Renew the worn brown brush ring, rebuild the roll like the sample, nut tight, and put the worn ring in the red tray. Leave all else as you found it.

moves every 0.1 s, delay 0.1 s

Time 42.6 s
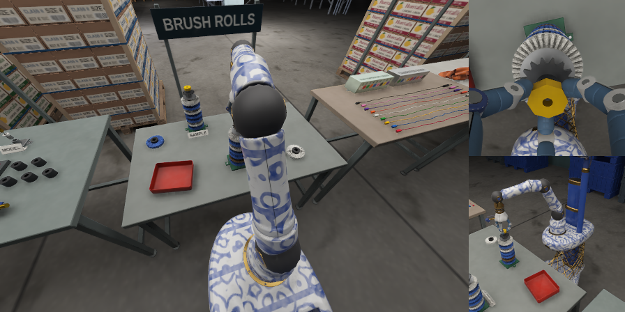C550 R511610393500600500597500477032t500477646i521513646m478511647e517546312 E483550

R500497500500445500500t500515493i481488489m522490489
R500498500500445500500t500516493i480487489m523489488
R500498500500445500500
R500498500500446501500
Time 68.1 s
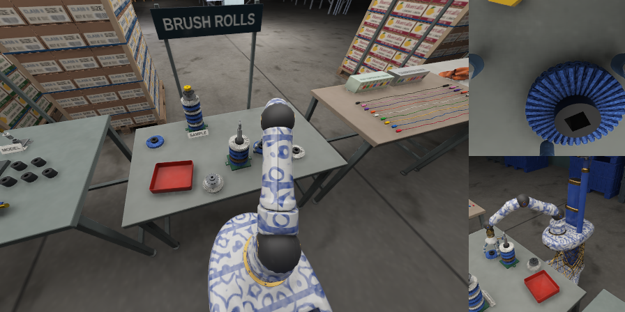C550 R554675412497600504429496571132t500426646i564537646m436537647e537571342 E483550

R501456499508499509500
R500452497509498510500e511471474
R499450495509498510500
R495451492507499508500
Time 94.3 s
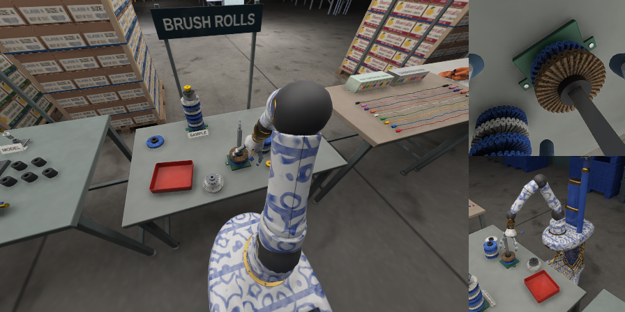C550 R520661386478595521431469565132t500426646i564537647m436537647e532546315 E483550

R497522503e498510517
R499512500
hold
R501500500
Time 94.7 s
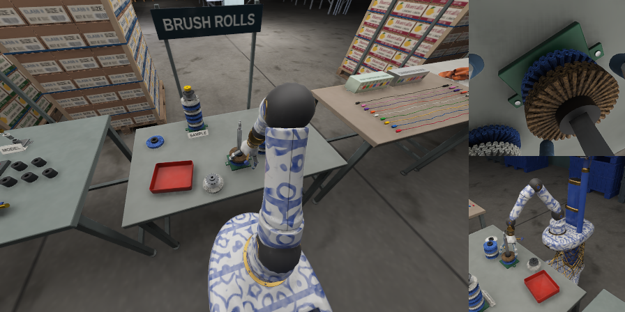C550 R518669387477595521431469565132t500426646i564537647m436537647e531548320 E483550

hold
Rt500503500i498499500m502499500
R500503500t500508500i493496500m507496500
R500506500t500512500i490494500m510494500
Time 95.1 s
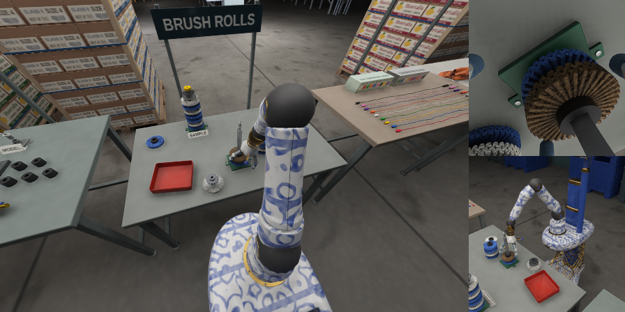C550 R518669387477595521431469565125t500430646i561535647m439535647e531549320 E483550

R500505500i490495500m510494500
Rt500506500i501501500m499501500
Rt500499501i497500501m502500501
Rt500496501i492496501m508497501
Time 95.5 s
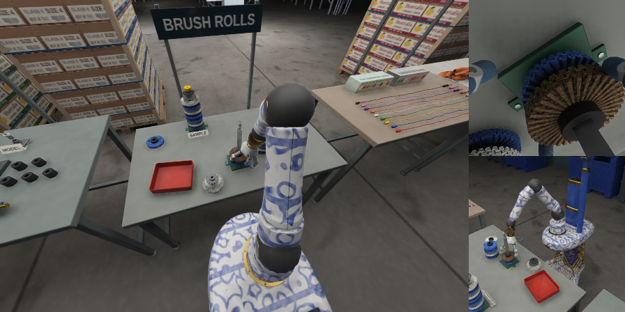C550 R518671387477595521431469565115t500436647i558533647m442533647e532549321 E483550

Rt500502501i485492501m516492501
Rt500509501i479488500m522488500
Ri479490501
hold
hold
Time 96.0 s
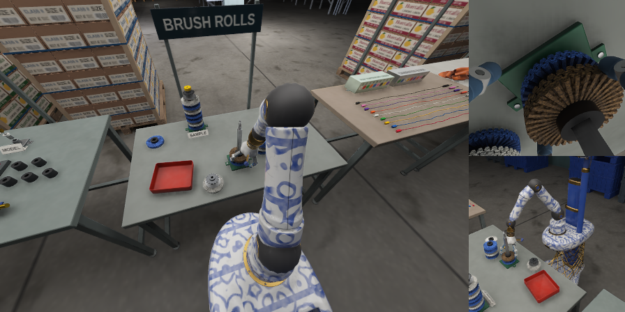C550 R518670388477595521431469565105t500445648i557529647m443529646e532549321 E483550

R501500499t500501500
R499495501502500502500
R497487502504500505500
R498477501504500504500
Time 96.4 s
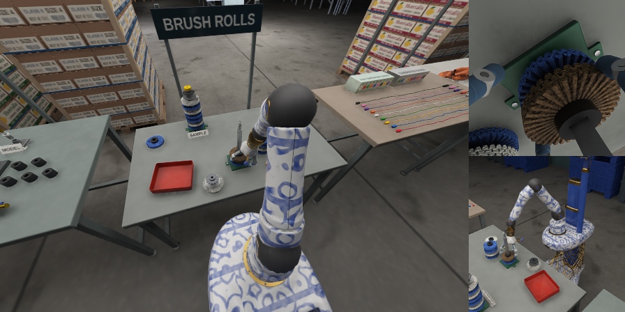C550 R517667388473593525432463564103t500446648i556526647m443526647e533548319 E483550

R499469500
R500462500
R500457500
R500456500
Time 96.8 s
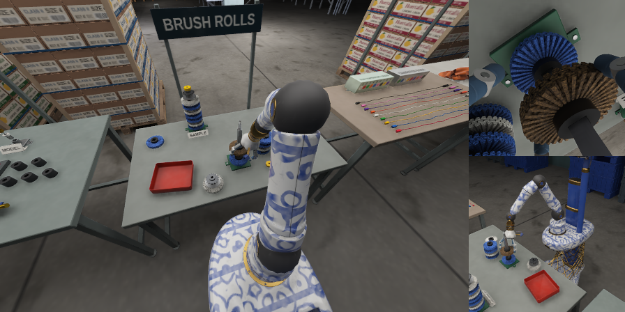C550 R517649388473593526432462563103t500446648i556525647m443525647e532542309 E483550

R500455501
R500456500
R500456500
R500456500
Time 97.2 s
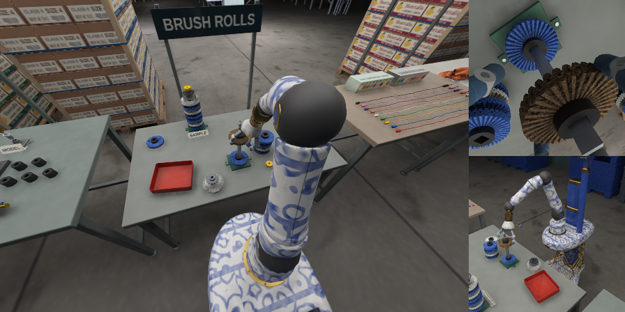C550 R517632388473593526432463564103t500446648i556525647m443525647e532538299 E483550

R500457500
R500456501
R500458501
R500465500
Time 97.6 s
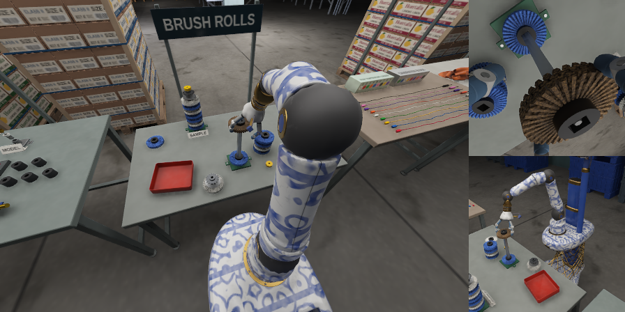C550 R517613388473593526432463564103t500446648i556525647m443525647e532536293 E483550

R500474500
R500485500
hold
hold
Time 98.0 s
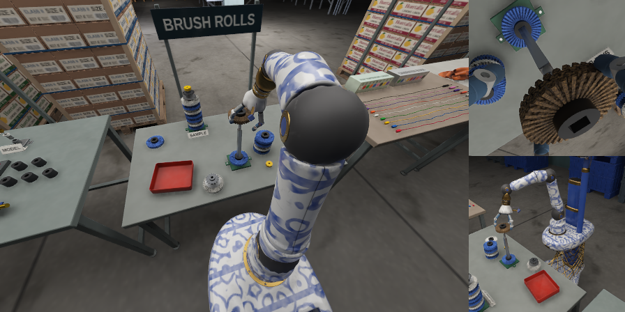C550 R517606388473593526432463564103t500446648i556525647m443525647e532536291 E483550

hold
hold
R489499497497499497500
R476497494494498494500
R464496491492497490500
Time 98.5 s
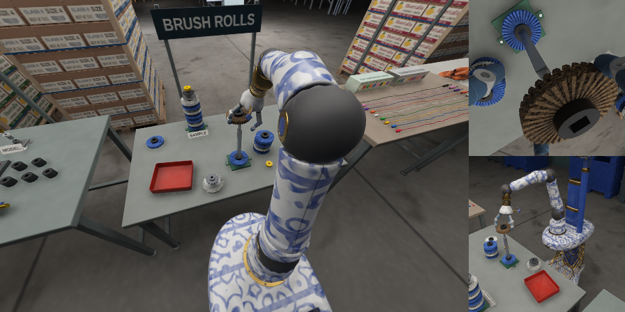C550 R512605387477595521430469564103t500446648i556525647m443525647e531537293 E483550

R457496488490496488500
R452495488488496487500
R451495488489496488500
R450498487492496491500
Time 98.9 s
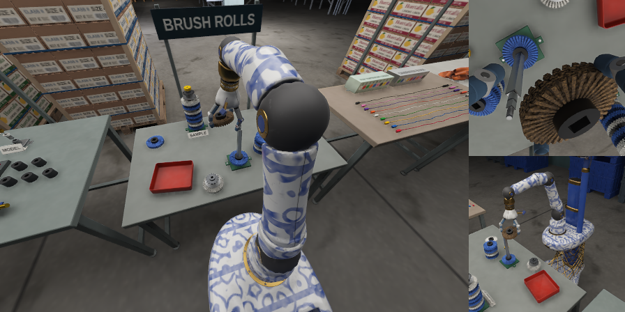C550 R489603380497600503422495562103t500446648i556525647m443525647e523540301 E483550

R450499485495496495500
R449501485498497498500
R450504485499497500500
R450506484500497501500
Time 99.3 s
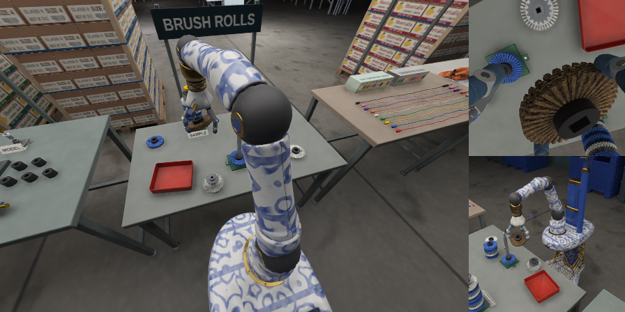C550 R470604374500600499419501559103t500446648i556525647m443525647e514543306 E483550

R451508485500497501500
R451511485500497501500
R453516486500497501500
R454520486500496501500
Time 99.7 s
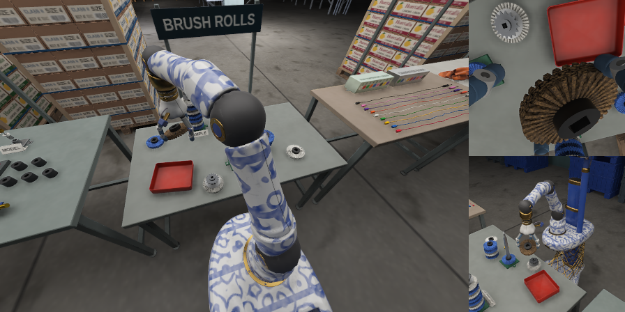C550 R446611367500600500416500555103t500446648i556525647m443525647e504548309 E483550

R456525487500496501500
R462532489500497501500
R468538490500497501500
R475544492500497501500
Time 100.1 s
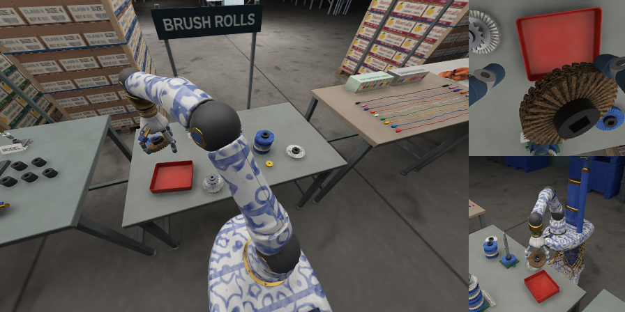C550 R429626362500600499413500550103t500446648i556525647m443525647e494555312 E483550

R484548495500497501500
R492551498500497500500
R498552500501497500500
R501551501501497501500
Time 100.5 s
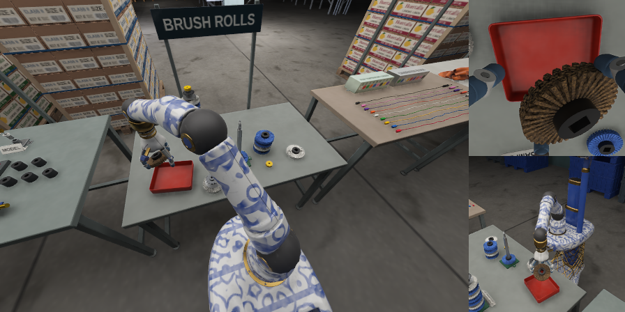C550 R426649361501600500411501546103t500446648i556525647m443525647e488560315 E483550

R501548501500497501500
R501538500
R501528500500499500500
R500514500
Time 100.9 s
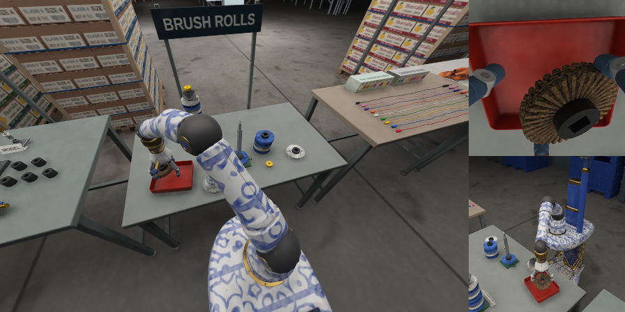C550 R426664362500600499410501544103t500446648i556525647m443525647e485566319 E483550

R500504500
hold
hold
hold
hold
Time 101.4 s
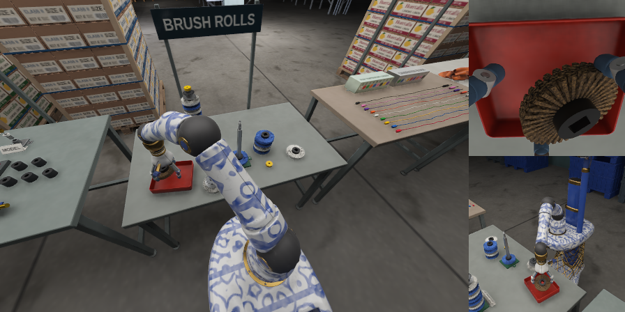C550 R426665362500600499410501544103t500446648i556525647m443525647e485566319 E483550

hold
R500499500
hold
R500499500
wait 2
R501508501
R502517502
R501522501
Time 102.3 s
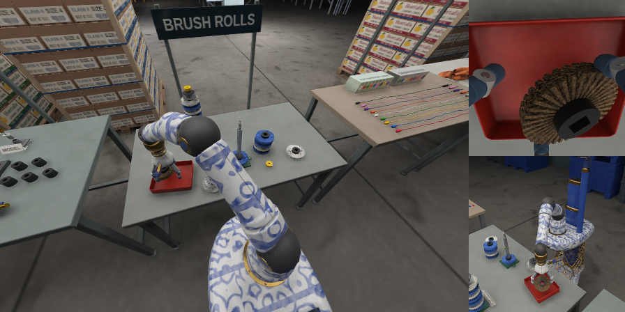C550 R427669362500600499410501544103t500446648i556525647m443525647e485568320 E483550

R500522500
R500519500
R500514500
R501510500
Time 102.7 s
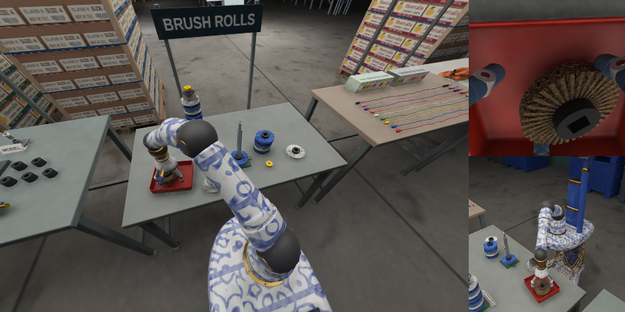C550 R427678362500600499410501544103t500446648i556525647m443525647e482571322 E483550

R500508500
R500504500
R500501500
hold
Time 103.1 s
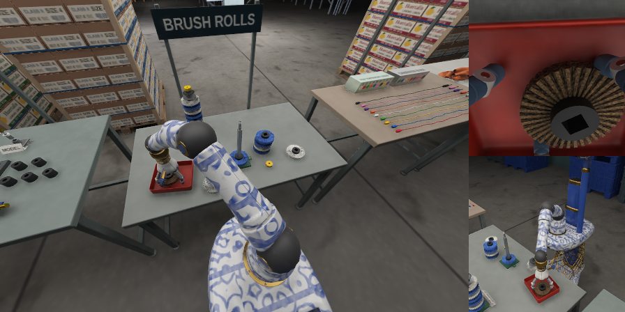C550 R427679362500600499410500544102t500446648i556525647m443525647e482572322 E483550

hold
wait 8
R500499500500501500500t500499500i482497500m518496501
R500498500500502500500t500492500i491502501m509502502
R500499500500502500500t500484499i503509501m497508501
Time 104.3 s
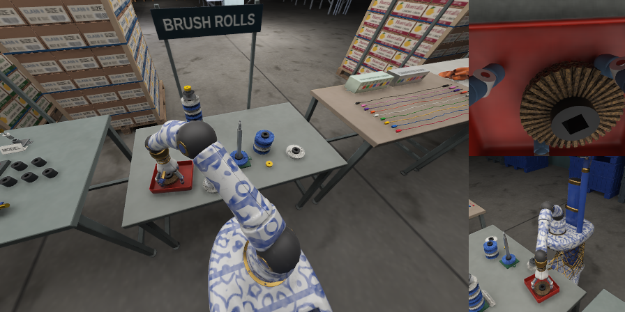C550 R427679362500600499411500545105t500443648i556525647m442525647e482572322 E483550

Rt500483499i508511500m493511500
Ri509509499m493509499
Rt500495499i506505499m495506499
Ri501502499m499502499
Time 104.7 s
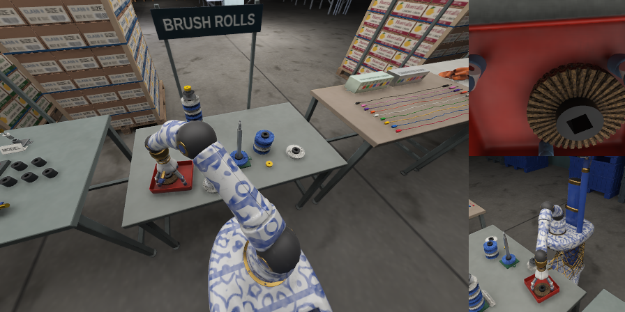C550 R427679362500600499411500546132t500427647i565537647m436537647e482572322 E483550

R501497500
R500487500500502500500
R500475499500504500500
R500463498500505500500
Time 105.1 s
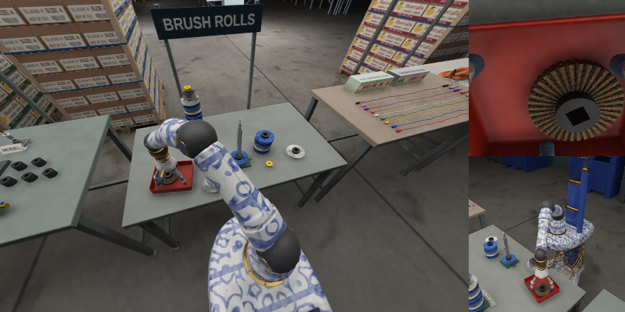C550 R427673362500600500413500549132t500426647i564537647m436537646e483569320 E483550

R499453498500506500500
R500448498500507500500
R501447499500508500500
R503448500500508500500
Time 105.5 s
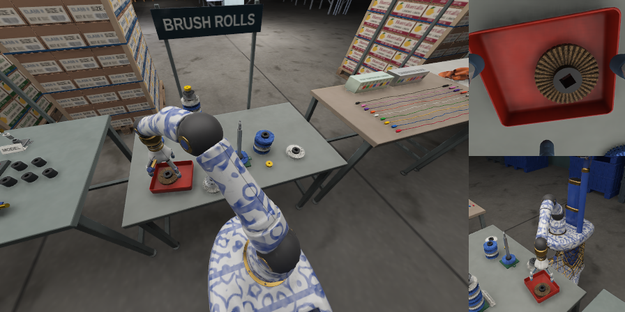C550 R427651361499600500418499558132t500426647i564537647m436537646e488560315 E483550

R506448500499507499500
R510449501499507499500
R514450503500508500500
R520452505500508500500
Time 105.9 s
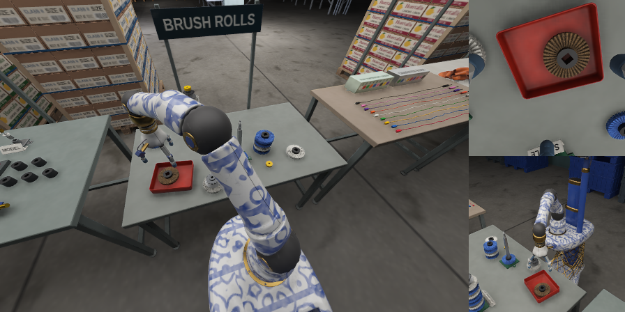C550 R431628362499600500426500567132t500426647i564537647m436537646e494554311 E483550

R525455507500508499500
R530461508499507499500
R535466509499507500500
R541473512500508500500
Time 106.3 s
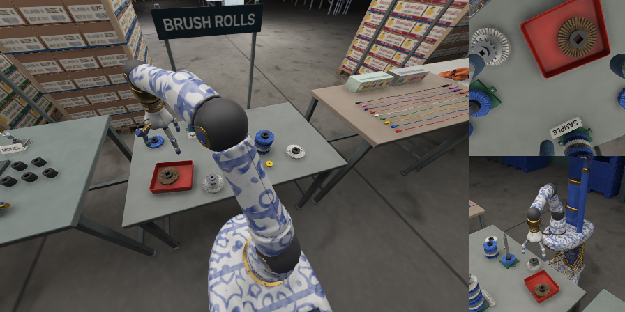C550 R444610365499600500434500575132t500426647i564537647m436537646e502548308 E483550

R545480513500508499500
R547487513500507499500
R548492514500507499500
R549496514500508499500
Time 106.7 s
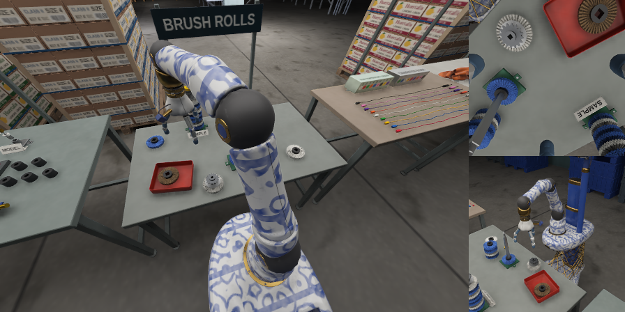C550 R464604371499600500443500582132t500426647i564537647m436537646e511543304 E483550

R549499514500508499500
R548500514500508500500
R548500514500507500500
R549500514500507499500
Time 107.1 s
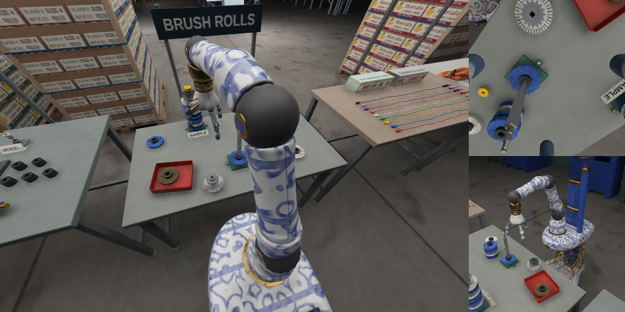C550 R486604377499600500453500588132t500426647i564537647m436537646e519541302 E483550

R549500513500508499500
R549500513500508499500
R549500512500507499500
R550500512500508500500
